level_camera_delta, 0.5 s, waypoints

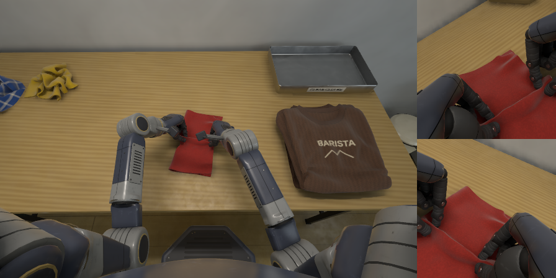R 9 664 373, -32 95 2, 1 -2 100, 0, tips 15 33 124, 17 50 125, 7 44 68, -10 40 60, -21 40 54. L -91 664 392, 30 95 -9, -35 2 -94, 0, tips 18 -34 124, 17 -52 126, 6 -44 69, -10 -40 61, -21 -40 55. Base. Head 0 60. Camera 1483, 0 87 50, 100 0 0

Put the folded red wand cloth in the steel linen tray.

R502499499498502499500t505539480i508464478m500501495r500501496l499501497 L499499500500500500500t502461480i509540475m500500494r500499496l500499497 B501501500 E500500
